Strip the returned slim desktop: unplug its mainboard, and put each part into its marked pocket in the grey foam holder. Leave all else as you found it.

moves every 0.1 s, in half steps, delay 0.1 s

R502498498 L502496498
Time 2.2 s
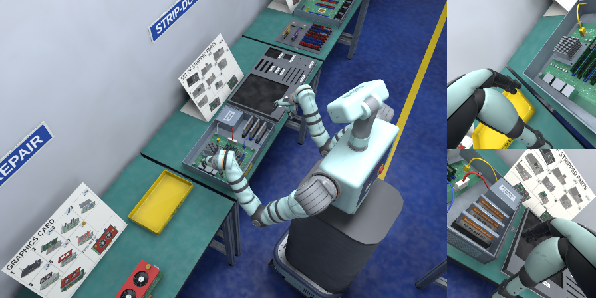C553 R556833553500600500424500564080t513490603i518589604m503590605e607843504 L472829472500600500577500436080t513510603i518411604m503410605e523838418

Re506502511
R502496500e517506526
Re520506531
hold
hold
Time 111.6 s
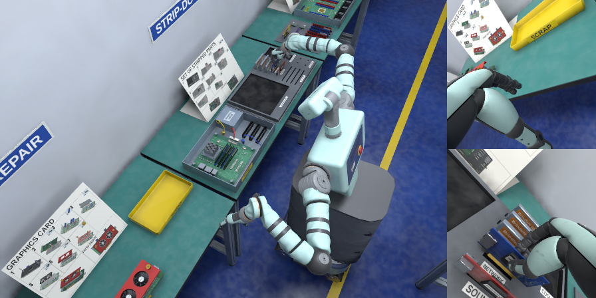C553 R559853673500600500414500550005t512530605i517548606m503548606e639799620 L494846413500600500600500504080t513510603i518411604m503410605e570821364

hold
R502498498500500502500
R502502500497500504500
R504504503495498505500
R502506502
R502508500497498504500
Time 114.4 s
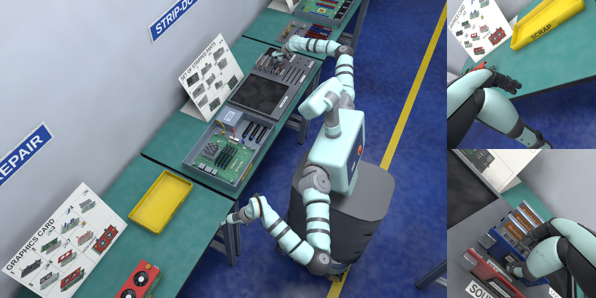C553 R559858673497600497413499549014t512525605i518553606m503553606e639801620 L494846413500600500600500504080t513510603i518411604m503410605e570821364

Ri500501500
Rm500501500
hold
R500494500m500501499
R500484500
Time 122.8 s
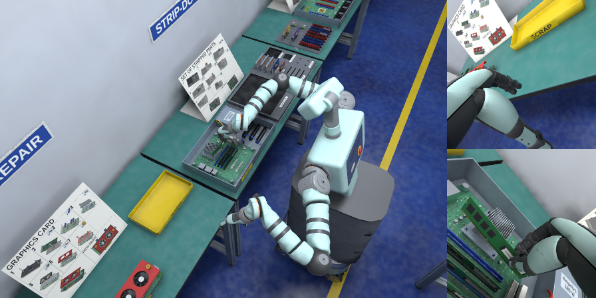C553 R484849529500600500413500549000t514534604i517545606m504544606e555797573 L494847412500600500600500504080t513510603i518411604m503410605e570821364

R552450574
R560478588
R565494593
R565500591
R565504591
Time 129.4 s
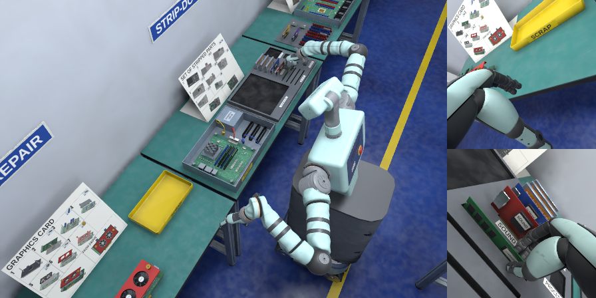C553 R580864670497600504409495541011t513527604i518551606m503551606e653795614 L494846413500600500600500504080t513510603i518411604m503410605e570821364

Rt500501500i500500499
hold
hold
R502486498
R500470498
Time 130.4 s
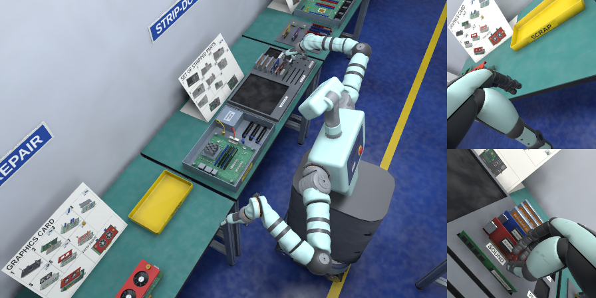C553 R576849664497600504409495541010t513528604i518551605m503551606e656792612 L494846413500600500600500504080t513510603i518411604m503410605e570821364

R440490414t500501500m500499500
R440498412498502500500t500504499i500498499m500498499
R441498410t501508498i499495498m500497499
R441496410t501512496i499492497m500496498
R441496410498502500500t501509497i499494498
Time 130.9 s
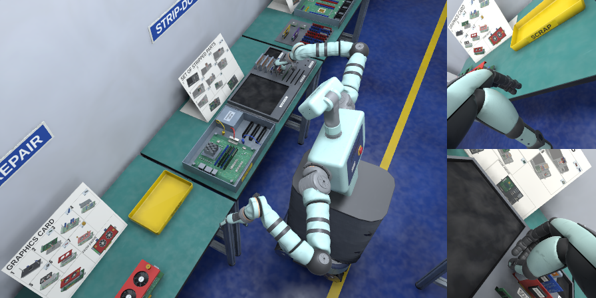C553 R559847640498600504410496543001t514534603i517547604m503548604e654792613 L494846413500600500600500504080t513510603i518411604m503410605e570821364

R441498410t499493502i500504502m500503501
R441498410m500504502
R441496410e432514521
R443498411498502500500
R443496411
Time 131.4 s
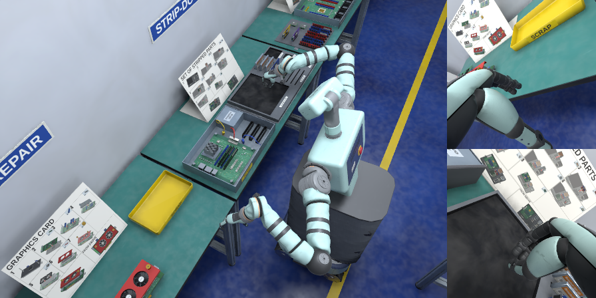C553 R542847616498600503410497544007t513530604i517550605m503550605e639796619 L494846413500600500600500504080t513510603i518411604m503410605e570821364

R443496411498502502500
R445498411
R445498409500502500500
R445498409
R445496411498502500500
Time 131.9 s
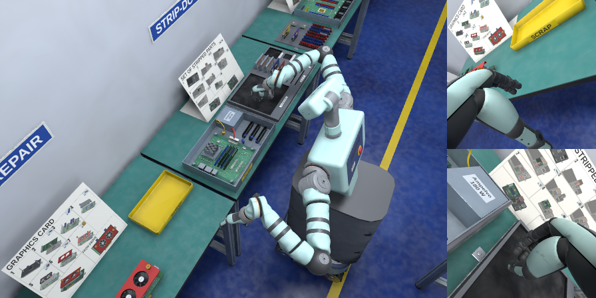C553 R526847591499600503411498546008t513529604i517550605m503550605e614800621 L494846412500600500600500504080t513510603i518411604m503410605e570821364

R445496409
R445498409
R447498410
R449496410500502502500
R449496410498502502500
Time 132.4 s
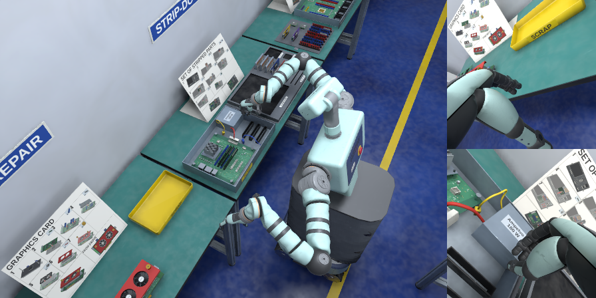C553 R510847566500600502412499547008t513529604i517550605m503550605e585800611 L494847412500600500600500504080t513510603i518411604m503410605e570821364

R447498410
R447498410498502500500
R449496410
R449496410
R449496410
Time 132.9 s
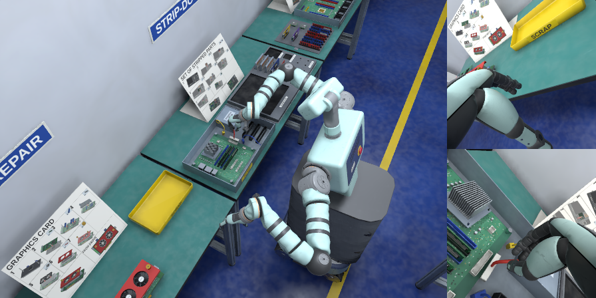C553 R495847540501600501413500549008t513529604i517550605m503550605e564798590 L494847412500600500600500504080t513510603i518411604m503410605e570821364

R450500412500502502500
R452510417
R464534438
R479554463497500504500
R493550486
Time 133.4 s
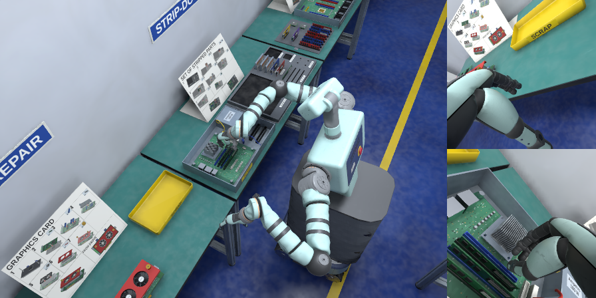C553 R483852518501600501413500550008t513529604i517550605m503550605e552802566 L494847412500600500600500504080t513510603i518411604m503410605e570821364

R500532498
R504514503
hold
hold
hold
hold
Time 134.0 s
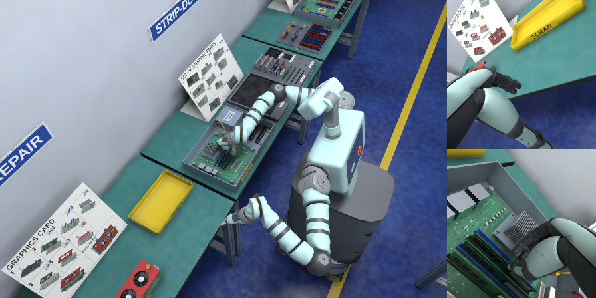C553 R482859517500600500413500550008t513529604i517550605m503550605e551807564 L494847412500600500600500504080t513510603i518411604m503410605e570821364

hold
hold
R504496503
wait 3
R504502501
R506508501
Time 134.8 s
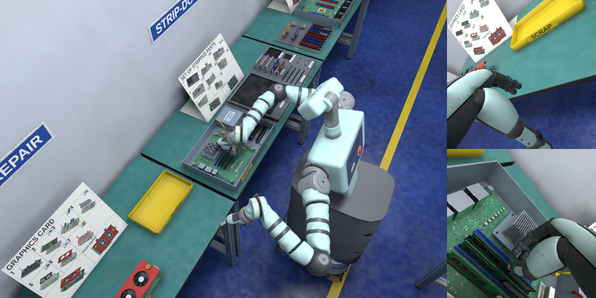C553 R482859518500600500413500550008t513529604i517550605m503550605e551807564 L494847412500600500600500504080t513510603i518411604m503410605e570821364

R505514503
R504520503
R502518500
R502512500
R504506501
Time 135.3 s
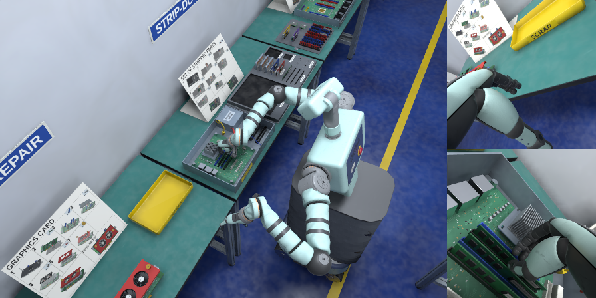C553 R482864518500600500413500550008t513529604i517550605m503550605e551810564 L494847412500600500600500504080t513510603i518411604m503410605e570821364

Rt500499501
hold
Rt500501500i501498500m500497500
Rt500505500i501495500m500495500
Ri500495500m500495500
Rt500502500i500495500m500495500
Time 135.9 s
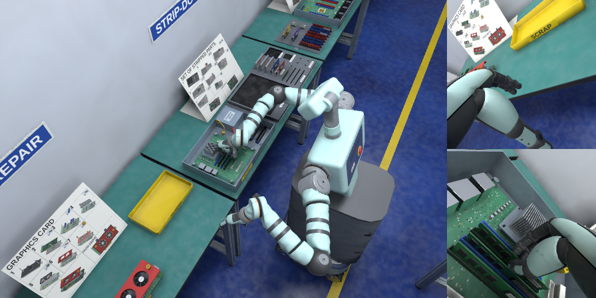C553 R482865518500600500413500550005t513530605i518548605m503548605e551811564 L494847412500600500600500504080t513510603i518411604m503410605e570821364

Rt500502500m500499500
Rt501509497i499495498m500498498
Rt502516494i499492496m501496497
Rt502520491i499490495m501494497
hold
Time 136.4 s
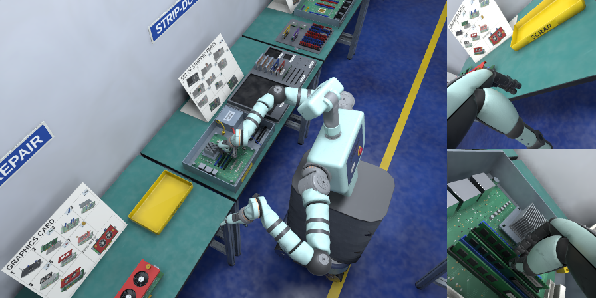C553 R482865518500600500413500550000t513533605i518545605m503545605e551811564 L494847412500600500600500504080t513510603i518411604m503410605e570821364

Ri499488495m500493497
R502492500
R502488500
R502484500
R502482500
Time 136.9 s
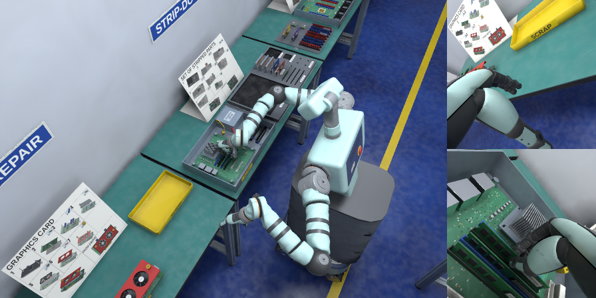C553 R482865518500600500413500550000t513534604i518545605m504545605e551811564 L494847412500600500600500504080t513510603i518411604m503410605e570821364

R504482501
hold
hold
hold
hold
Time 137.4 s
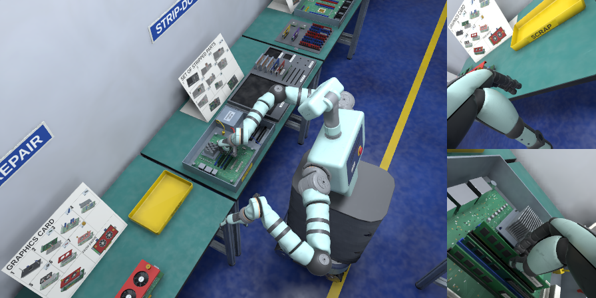C553 R482862518500600500413500550000t513534604i518545605m504545605e551809564 L494846412500600500600500504080t513510603i518411604m503410605e570821364

hold
R504484501t502516494i499489495m500494497
R504466501t502515494i499490495
R505440503
R508420510t501515494i498492496m501495497
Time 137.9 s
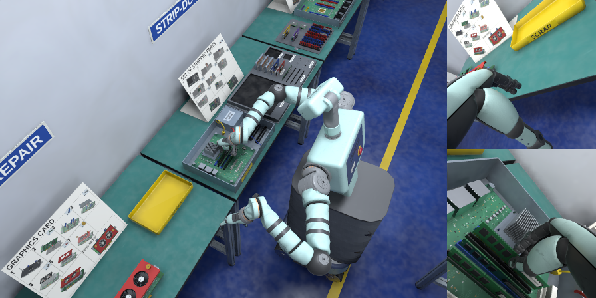C553 R482860518500600500413500550000t513533604i519544605m503545605e551808565 L494847412500600500600500504080t513510603i518411604m503410605e570821364

R518412532
R532420555t501514495
R546448577
R553476592
R555494599
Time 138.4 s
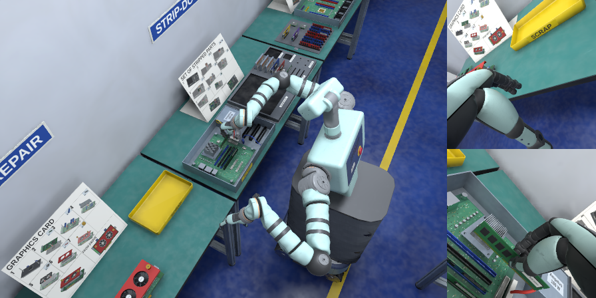C553 R488840529499600500413499549000t513534604i518545605m504545605e557796577 L494847412500600500600500503080t513510603i518411604m503410605e570821364

R555502599
R556504597
R558504597501502496500
R560504598
R562506598
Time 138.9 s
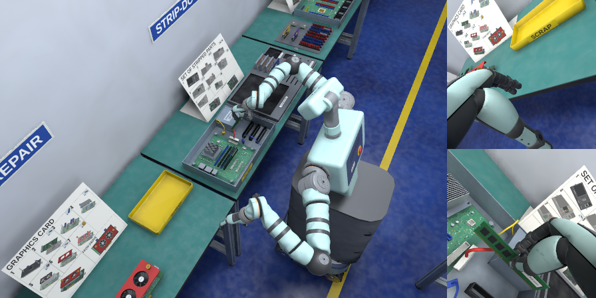C553 R503841556499600500413499550000t513534604i518545605m504545605e574796601 L494847412500600500600500503080t513510603i518411604m503410605e570821364

R562504596
R562504596
R562506596
R564504595
R565504591
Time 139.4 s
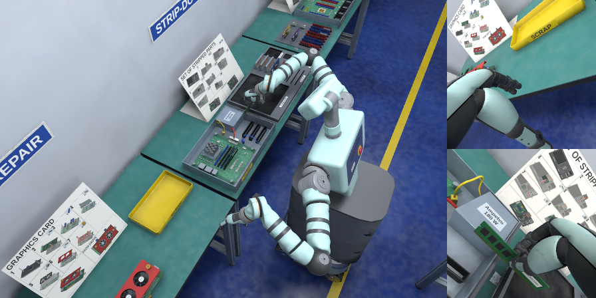C553 R519842582500600500413500550000t513534604i518545605m504545605e599799617 L494847412500600500600500503080t513510603i518411604m503410605e570821364

R565504591
R568504589
R570504590
R570502588
R570502586
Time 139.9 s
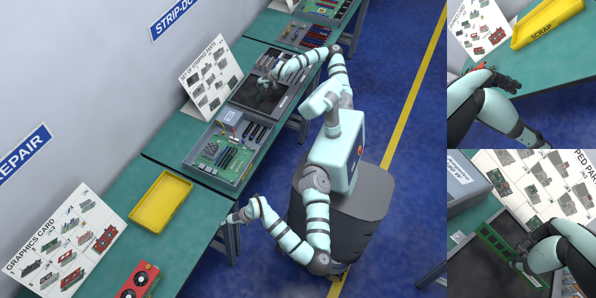C553 R537844608500600500413500550000t513534604i518545605m504545605e628799621 L494846412500600500600500503080t513510603i518411604m503410605e570821364

R570502586
R572502586
R573504582
R573504582
R575502583
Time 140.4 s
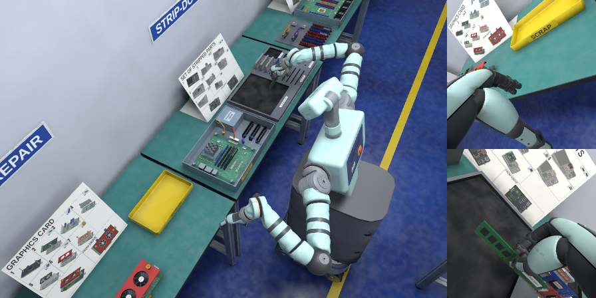C553 R556846631500600500413500550000t513534604i518545605m504545605e650793615 L494846412500600500600500504080t513510603i518411604m503410605e570821364

R575502583500502500500
R575504581
R572510576
R559532561
R540550543
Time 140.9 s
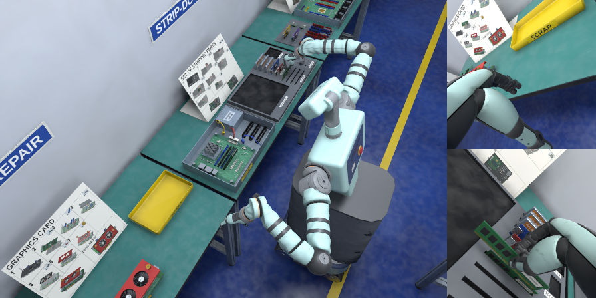C553 R576848654500600500414500551000t513534604i518545605m504545605e660789609 L494846412500600500600500504080t513510603i518411604m503410605e570821364

R522548521
R509532506
R502514498
R501502496
hold
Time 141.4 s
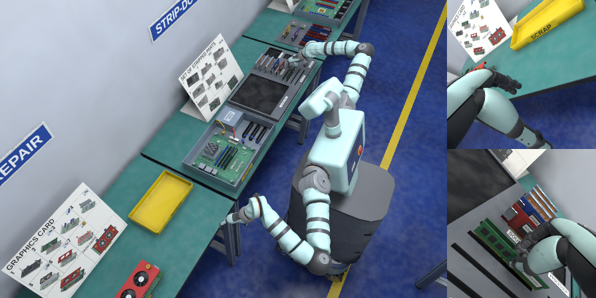C553 R582859660500600500414500551000t513534604i518545605m504545605e659790610 L494846413500600500600500503080t513510603i518411604m503410605e570821364

hold
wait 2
R500496498t502513495i499492497
R499496496
hold
hold
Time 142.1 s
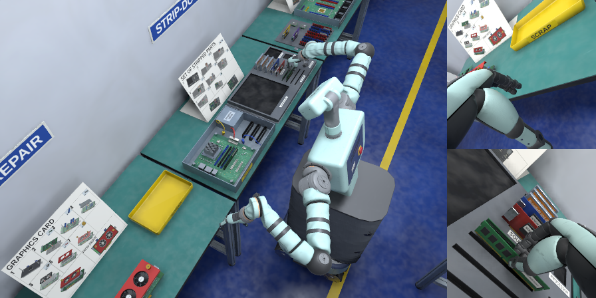C553 R582859660500600500414500551000t513534604i517545605m504545605e659790610 L494846413500600500600500504080t513510603i518411604m503410605e570821364

hold
R502500500500498500500
R502502500502494502500
R502504498503494505500
R502506498
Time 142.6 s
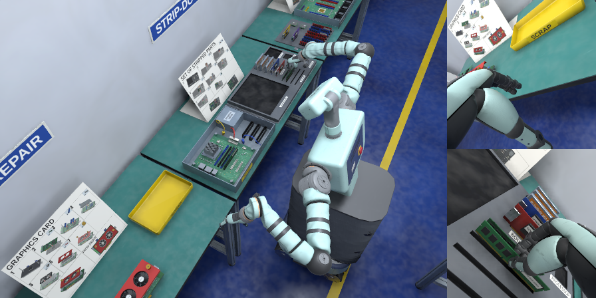C553 R582859660499600501412499548000t513534604i517545605m504545605e659790610 L494846413500600500600500504080t513510603i518411604m503410605e570821364

R502508498
R502508498500498500500
R502508498
R502508500
R502508500
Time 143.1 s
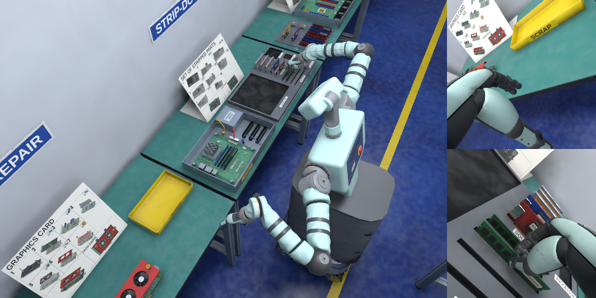C553 R582862660498600501412498547000t513534604i517545605m504545605e659791610 L494846413500600500600500504080t513510603i518411604m503410605e570821364

R502506498
R502502498
R502502498
hold
hold
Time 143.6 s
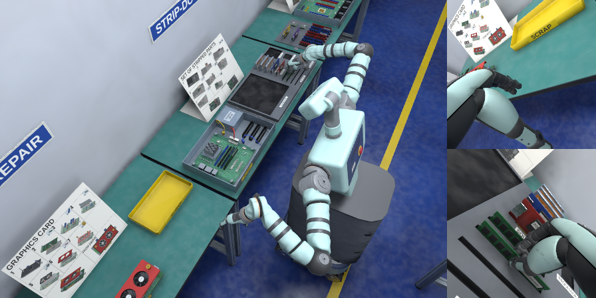C553 R582863660498600501412498547000t513534604i517545605m504545605e658791611 L494846412500600500600500504080t513510603i518411604m503410605e570821364

Rt500507498i500496498m500498499
R502500498t501500500i500500501m500499500
Rt500499500i500501500m500501500
Rt500498500i500501500m500502500
Rt500498500i500502499m500503500
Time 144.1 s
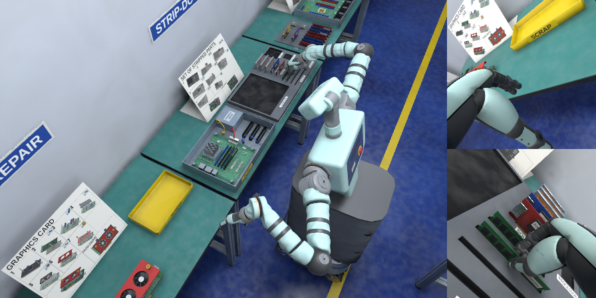C553 R582864660498600501412498547001t513532605i517546606m504546605e658791611 L494846413500600500600500504080t513510603i518411604m503410605e570821364

Rt500498500i500503500m500503500
Rt500497500i500504500m500503500
Rm500503500
Rm500503500
R500494500
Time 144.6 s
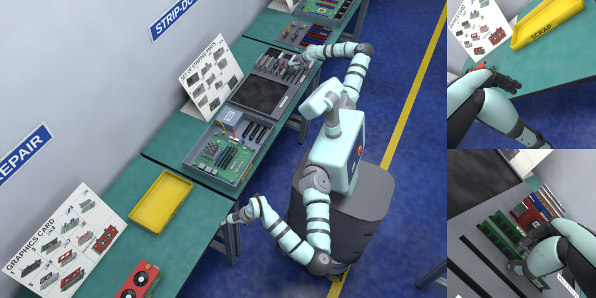C553 R582864660498600501412498547008t513529605i517550605m504548604e658791611 L494846413500600500600500504080t513510603i518411604m503410605e570821364

R500484500m500503501
R500470498
R495444493e514498493
R487424483
R467432461t500499500
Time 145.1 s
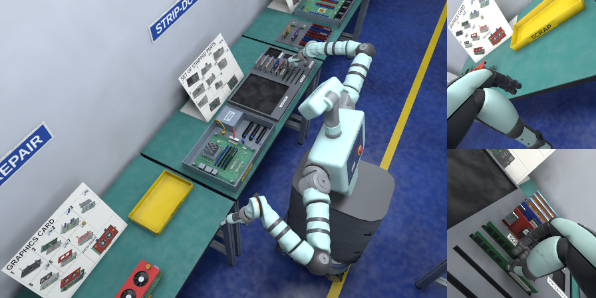C553 R581855659498600501412498547010t513528605i517551605m504551605e660790609 L494846413500600500600500504080t513510603i518411604m503410605e570821364

R445454440t500501500i500499500m500499500
R431476427t500501500
R427490420
R428496420t500499500
R429498418t500499500
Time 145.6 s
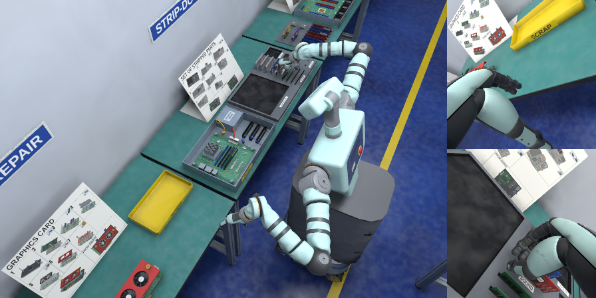C553 R564847641499600502412498547008t513529605i517550605m504550605e657790611 L494846413500600500600500504080t513510603i518411604m503410605e570821364

R429498416498502500500
R431496417
R431496417
R432496415
R434498413e411522519
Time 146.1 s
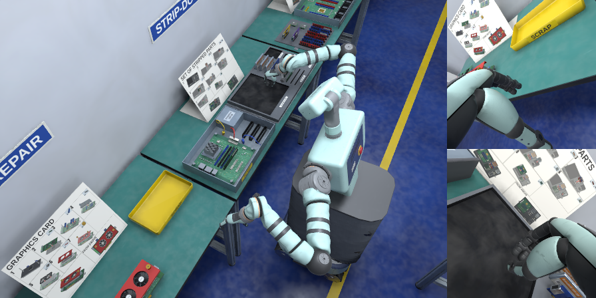C553 R544847618500600501412499548009t513528605i517550605m504550605e641797619 L494846413500600500600500504080t513510603i518411604m503410605e570821364

R436498412e406516511
R439498410e401514504
R441498410
R441496410
R443498409
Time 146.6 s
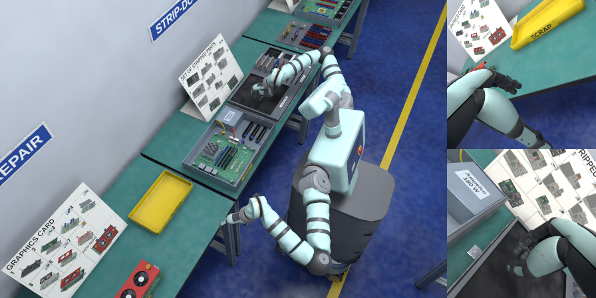C553 R527847593500600501412499548009t513528605i517550605m504550605e615801621 L494846412500600500600500504080t513510603i518411604m503410605e570821364

R443498407
R445496407500502500500
R450496406
R452498405
R452496405
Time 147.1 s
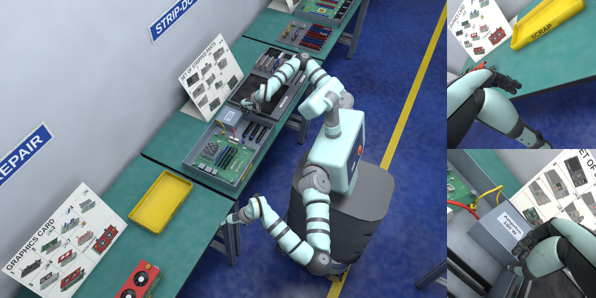C553 R511847567500600501413500549009t513528605i517550605m504550605e586801611 L494847412500600500600500504080t513510603i518411604m503410605e570821364

R452496405498500502500
R454496405
R456498405
R456498403
R457496401
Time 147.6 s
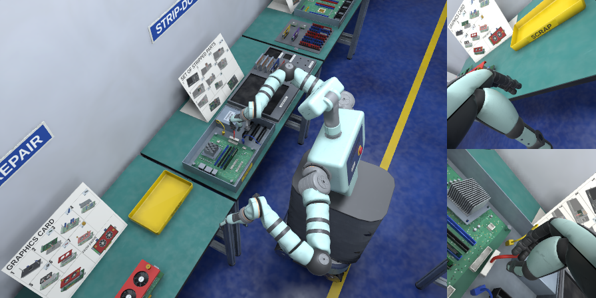C553 R497847540501600500413500549009t513528605i517550605m504550605e565799591 L494847412500600500600500504080t513510603i518411604m503410605e570821364

R458500404
R461508408
R471532431
R482554458
R491550482498500502500
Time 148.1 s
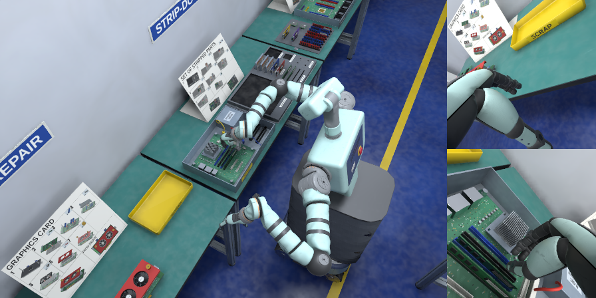C553 R487852517501600501413500549009t513528605i517550605m504550605e552802567 L494847412500600500600500504080t513510603i518411604m503410605e570821364

R498534498
R504516503
hold
hold
hold
hold
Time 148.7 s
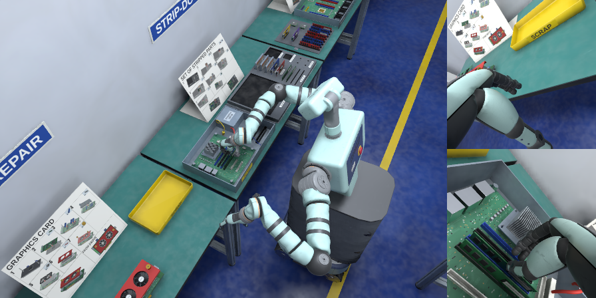C553 R486859516500600500413500549009t513528605i517550605m504550605e551807565 L494847412500600500600500504080t513510603i518411604m503410605e570821364

hold
hold
R505496503
hold
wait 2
R502504500
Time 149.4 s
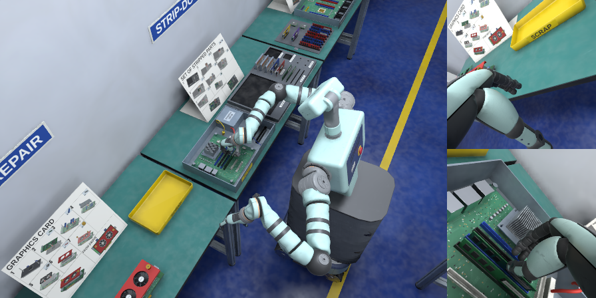C553 R486859516500600500413500549009t513528605i517550605m504550605e551807565 L494847412500600500600500504080t513510603i518411604m503410605e570821364

R502510500
R502514500
R504518501
R504516501
R502512498
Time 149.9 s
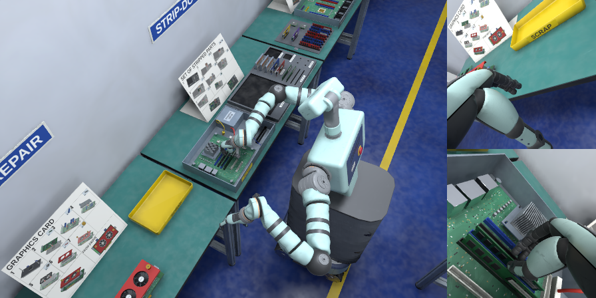C553 R486863516500600500413500549009t513528605i517550605m504550605e551809565 L494847412500600500600500504080t513510603i518411604m503410605e570821364

hold
R504500501
Rt500503500i500497500m499498500
Rt500505500i500495500m499495500
Rt500505500i500495500
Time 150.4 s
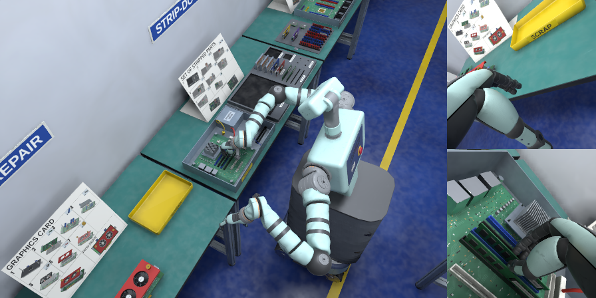C553 R486865516500600500413500549006t513530605i517549605m503549605e551811565 L494847412500600500600500504080t513510603i518411604m503410605e570821364

Rt500500499i500494500m500495500
Rt500501500
Rt501508498i500495498m501498499
Rt501516495i499492496m501497498
Rt502521491i499489494m500496497
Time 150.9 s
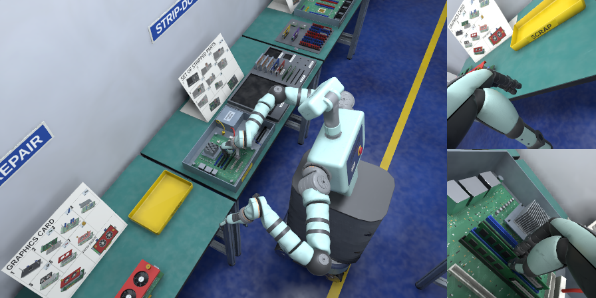C553 R486865516500600500413500549000t513532605i518544606m504545605e551811565 L494847412500600500600500504080t513510603i518411604m503410605e570821364

hold
Rt502519492i499487494m500494497
R502492500
R502488502
R504484503
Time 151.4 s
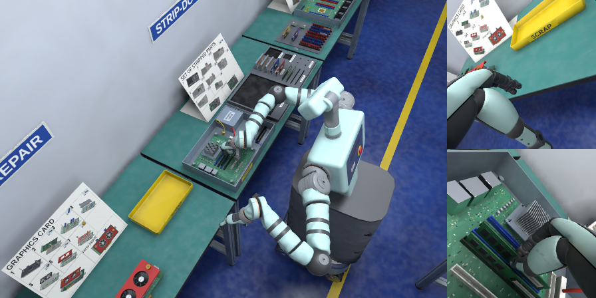C553 R486865516501600500413501549000t512534604i514544605m503545605e551811565 L494847412500600500600500504080t513510603i518411604m503410605e570821364

R504480503502502502500
hold
R504488501500500500500
hold
hold
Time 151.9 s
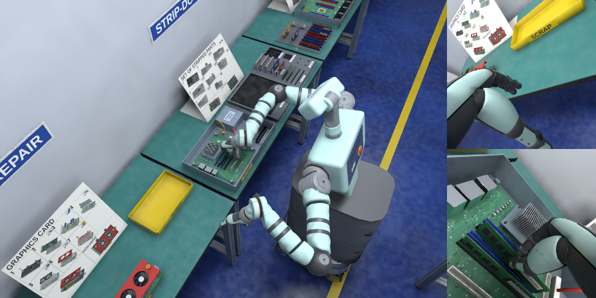C553 R486863516500600500413500550000t512534604i514544605m503544605e551809565 L494846412500600500600500504080t513510603i518411604m503410605e570821364

hold
hold
R504496499
R504496499
hold
